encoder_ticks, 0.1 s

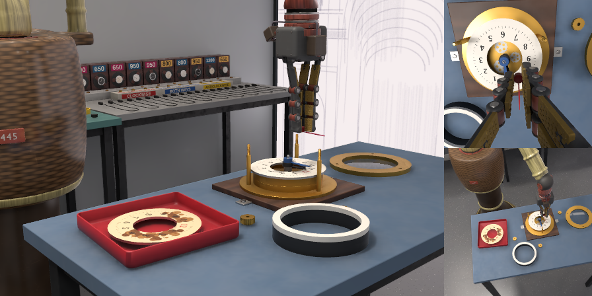R joints -50 38 30 72 1 39 34, 457 513 135, 0 1 -100, -26 96 1, 11. Torso joints 404. Camera 1341 -67 334, -88 41 -23, 43 91 -1
1479,2479,2390,2869,2054,2490,2438,11,404

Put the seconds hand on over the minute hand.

1492,2478,2412,2889,2050,2455,2427,0,404
